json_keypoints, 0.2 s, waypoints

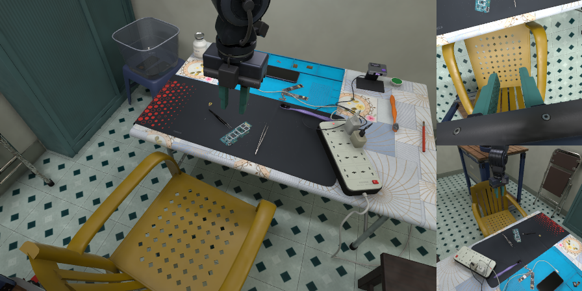R 754 -365 278, -1 0 -100, -2 -100 0, 30. Camera 344 -498 666, 59 24 -77, 37 -93 -1
{"arm": {"points": [755.2, -365.0, 398.3, 754.9, -340.0, 278.2, 754.0, -390.0, 278.3]}}

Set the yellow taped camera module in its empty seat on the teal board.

{"arm": {"points": [818.3, -324.0, 380.4, 818.4, -299.0, 260.4, 817.5, -349.0, 260.4]}}
